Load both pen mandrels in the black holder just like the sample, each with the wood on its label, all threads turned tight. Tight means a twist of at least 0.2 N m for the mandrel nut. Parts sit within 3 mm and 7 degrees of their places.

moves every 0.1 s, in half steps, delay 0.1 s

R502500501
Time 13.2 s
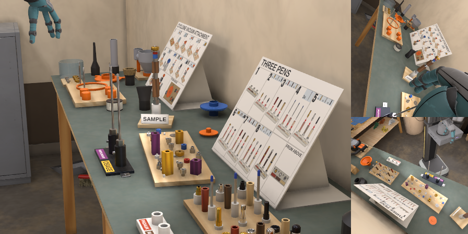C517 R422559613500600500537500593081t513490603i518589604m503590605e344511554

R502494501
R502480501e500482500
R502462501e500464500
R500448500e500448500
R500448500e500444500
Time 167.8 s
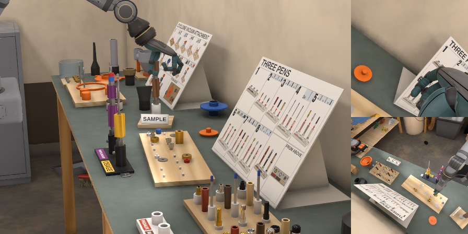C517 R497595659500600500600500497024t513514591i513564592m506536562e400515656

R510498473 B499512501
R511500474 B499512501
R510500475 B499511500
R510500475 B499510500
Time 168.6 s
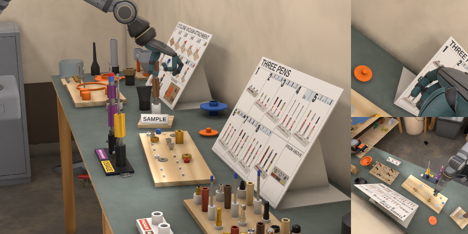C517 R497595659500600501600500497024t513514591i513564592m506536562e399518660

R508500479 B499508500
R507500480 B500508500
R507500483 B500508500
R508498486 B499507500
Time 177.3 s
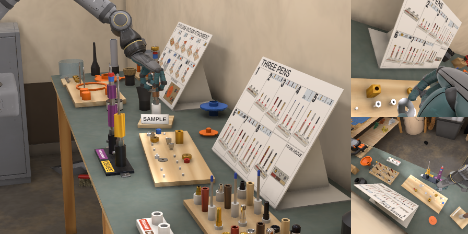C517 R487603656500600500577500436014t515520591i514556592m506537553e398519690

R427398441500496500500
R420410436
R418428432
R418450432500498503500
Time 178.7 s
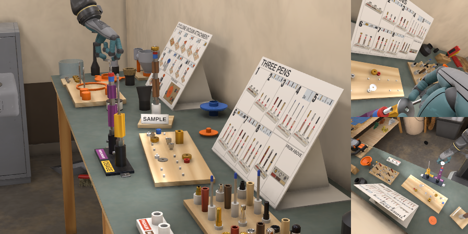C517 R460579634500600500578500438014t515520591i514556592m506537553e372503680

hold
hold
hold
R504506505
R507512510
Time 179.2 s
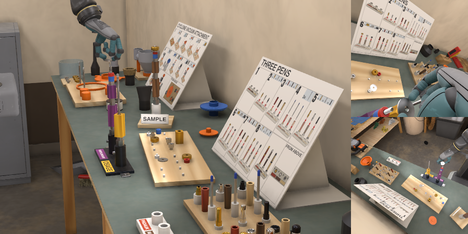C517 R460579634500600500579500439014t515520591i514556592m506537553e372503680

R508516513
R506514512
R504512508
R502512504
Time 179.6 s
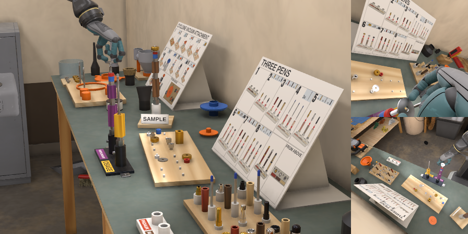C517 R461581636500600500579500438014t515520591i514556592m506537553e373504680

R502514501
R500514500
hold
hold
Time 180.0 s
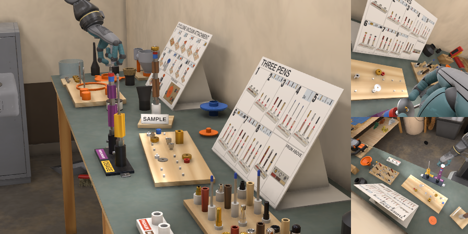C517 R461583636500600500579500439014t515520591i514556592m506537553e374504680

hold
hold
R503510500
R503518500
R501522498
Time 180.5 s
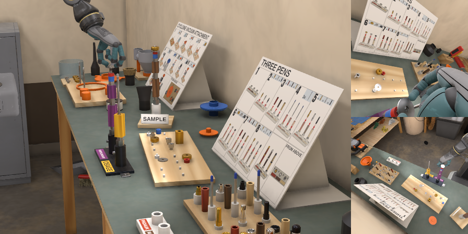C517 R461585636500600500579500438014t515520591i514556592m506537553e374504680

R500518500
R500512500
Rt498504498i501493497
hold
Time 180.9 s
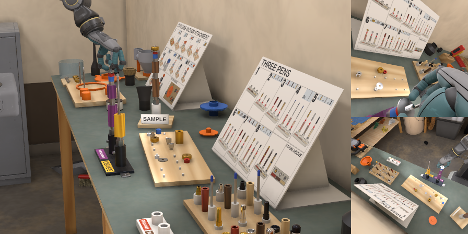C517 R461587636500600500579500438014t515520591i514556592m506537553e375505680

hold
Rt499503498i501495498
Rt500501499i500498499
Rt501499500i500501500
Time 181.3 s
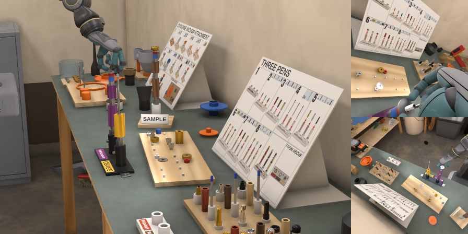C517 R461587636500600500579500438014t514521591i514556592m506537553e375505680

Rt500498500
Rt500497500i500502500
Rt499494500i499507500m500499503
Rt499494500i499508500m500500505
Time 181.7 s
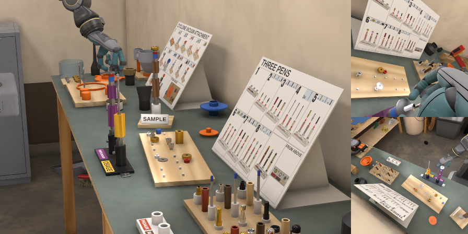C517 R461587636500600500579500438017t514518591i514558592m506537553e375505680

Rm500500505
Rm500500505
Rm500500504
Rm500500503
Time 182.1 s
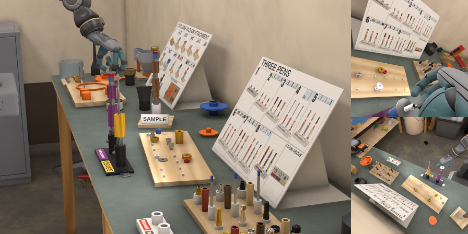C517 R461587636500600500579500438025t513513591i513565592m506537560e375505680

hold
R503494500t500501500m500500501
R502474501
R505456503i500499500
R518476516500504500500t500502499i500497499
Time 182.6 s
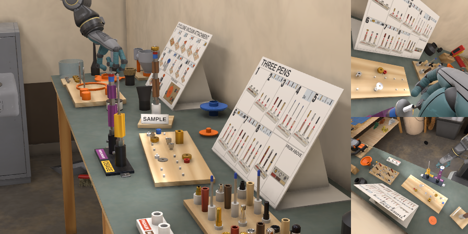C517 R461586636500600500579500438025t513513591i513565592m506537562e375505680

R535518527500508500500t500501500i500499500
R549566537500512500500
R554596541500514500500i500501500
R553612540500516500500
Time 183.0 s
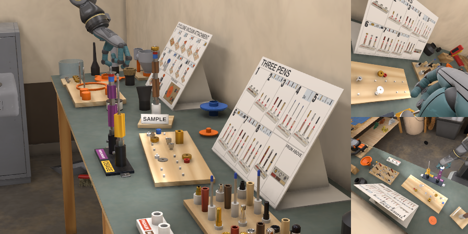C517 R465587640500600500577500436023t513515591i513563592m506537562e378506682

R553618540500516500500
R551618539498516499500
R552618541498516499500
R550616540498516499500
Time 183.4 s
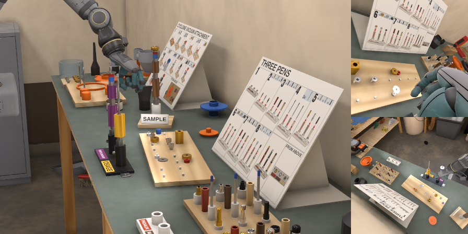C517 R474605647499600500570501429023t513515591i513564591m506537562e394515689

R550614540501516498500
R546604535501514498500
R540592531501514498500
R531574525498510499500
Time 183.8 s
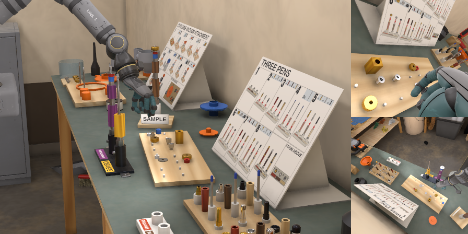C517 R482624653500600500563501423023t513515591i513564591m506537562e406530696

R523556519498508499500
R514534512
hold
hold
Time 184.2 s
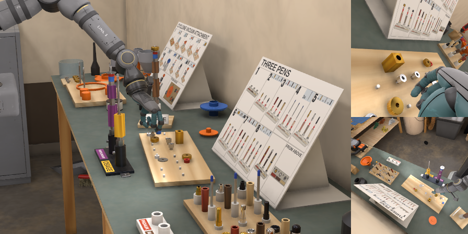C517 R487635657500600500559500419023t513515591i513564591m506537562e412540700

hold
hold
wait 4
R505516489
R511532481
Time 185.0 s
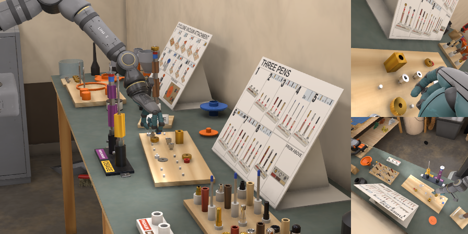C517 R487636657500600500559500419023t513515591i513564591m506537562e412541700

R511542481
R508538489
R503524495
hold
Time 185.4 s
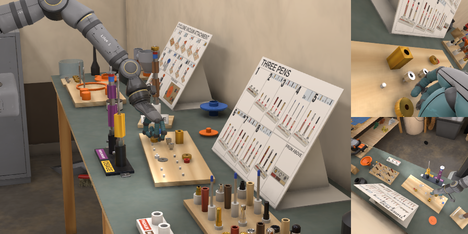C517 R489642655500600500559500419023t513515591i513564591m506537562e414546698

hold
Rt501503499i500497500
Rt501505499i500495500
hold
Ri501495500
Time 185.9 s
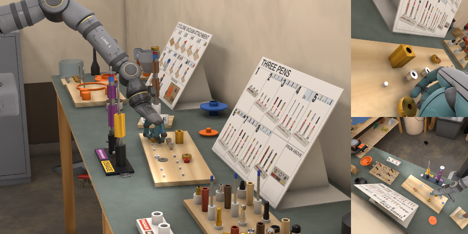C517 R489643655500600500559500419018t514518590i514561591m506537562e415547698

Rt500502500i500495500
Rt500502500i500495500
Rt501502500i501495500
Rt500499500i500499500
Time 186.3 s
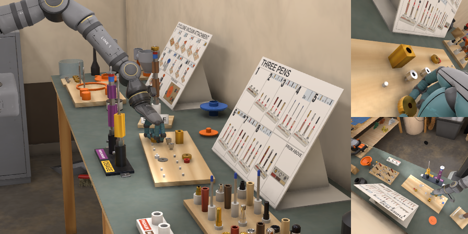C517 R489643655500600500559500419014t514520590i514556592m506537562e415547698

Rt500501500i500498499m500500499
Rt500502499m500500497
Rt500504499i500497499
Ri501496499m500500497
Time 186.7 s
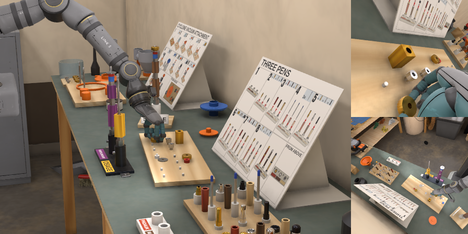C517 R489643655500600500559500419013t514521590i514555591m506537560e415547698

Rm500500497
hold
Rm500500498
hold
hold
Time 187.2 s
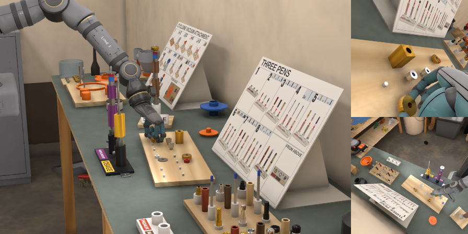C517 R489643655500600500559500419011t514522590i515555592m506537556e415547698

R498474499
R497444498
R490408493500496500500
R482386487500492500500
R475372480500486500500
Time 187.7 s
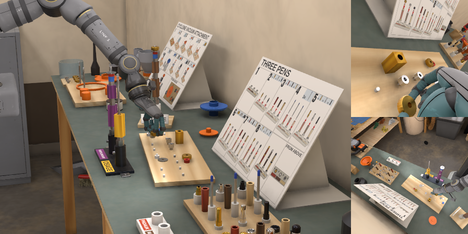C517 R488633654500600500560500420011t514522590i515555592m506537556e411537697

R469366475500484500500
R467366474502484501500
R465366473500484503500e426408452
R464368472500484503500e420418451
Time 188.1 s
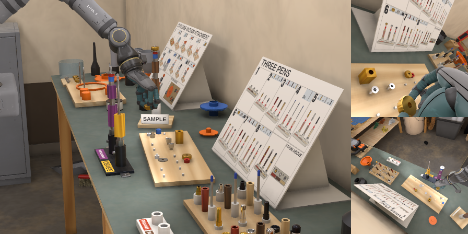C517 R484614651501600500566499425011t514522590i515555592m506537556e403525694

R459370468499484502500
R447380460500484500500
R436392452500484500500
R429418445500486500500
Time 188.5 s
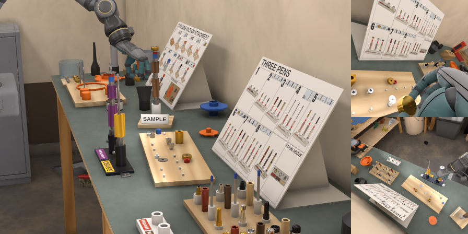C517 R477593646500600500573500431011t514522590i515555592m506537556e389512686

R427444444502488501500
R437468450500490503500
R450484460500492503500
R470494476
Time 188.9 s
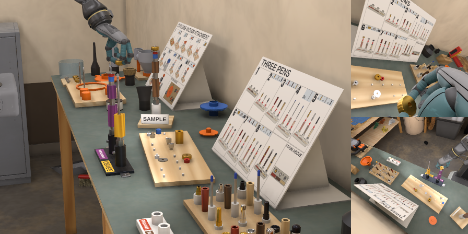C517 R465582637501600500578500437011t514522590i515555592m506537556e376505680

R486498488500498500500
hold
hold
hold
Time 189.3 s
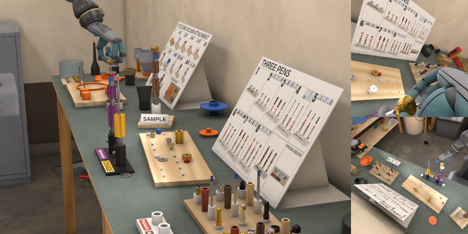C517 R461581634500600500579500439011t514522590i515555592m506537556e374504679

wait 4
R499502509
R496504517
R496506517
R497508510
R499512504
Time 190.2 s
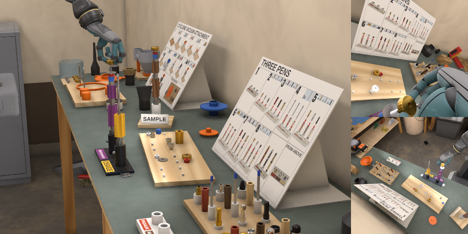C517 R461581635500600500579500439011t514522590i515555592m506537556e373504680

R500514500
R500510500
hold
hold
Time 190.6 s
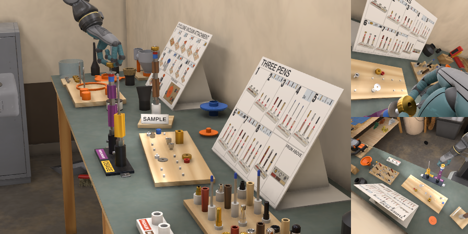C517 R460583636500600500579500439011t514522590i515555592m506537556e373504680

hold
R502506501
R502510501
R500514500
R501514498
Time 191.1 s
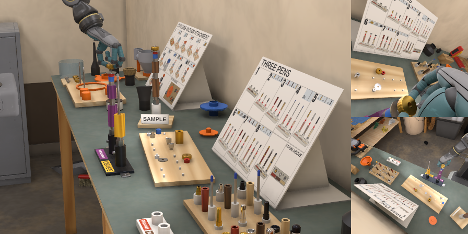C517 R460585636500600500579500439011t514522590i515555592m506537556e374504680

hold
Rt500501500i500497499
Ri500499500
Rt500499500i500501500
Rt500499500i500502500
Rt500498500i500502500
Rt500497500i500503500
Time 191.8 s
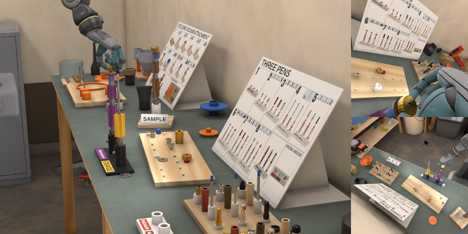C517 R460586636500600500579500439013t514521591i515557592m506537556e374504680

Rt499494501i499505500m500500501
Rt499495500m500500503
Rt499499500m500500505
Rt500501499
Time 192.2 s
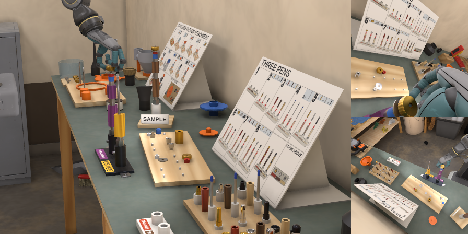C517 R460586636500600500579500439020t513516591i514561592m506537557e375504680

Rm500500503
hold
hold
R502498531500498500500
R499498550500496500500
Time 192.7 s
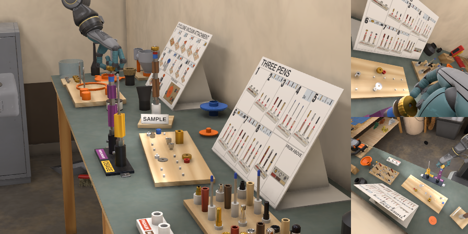C517 R460586636500600500579500439020t513517590i514562592m506537562e374504680

R476498520500494500500
R457498464500494500500
R479498426500494500500
R513500426500496503500i499496498
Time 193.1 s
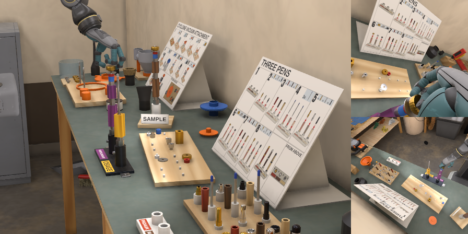C517 R459586640501600500581499441022t513517590i515566593m506537562e371503680

R558498487500494500500i499496498
R571502548500494500500i500499499
R531502578500494500500
R485498573500494497500t506502500
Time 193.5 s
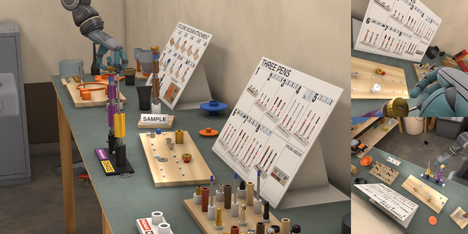C517 R462586633499600500583501444022t508515591i514562591m506537562e377505678

R451502510500494500500t506503499i500500501
R434500448500494500500t502501500
R473500420500494500500t500501500
R518502429499496502500i499496499
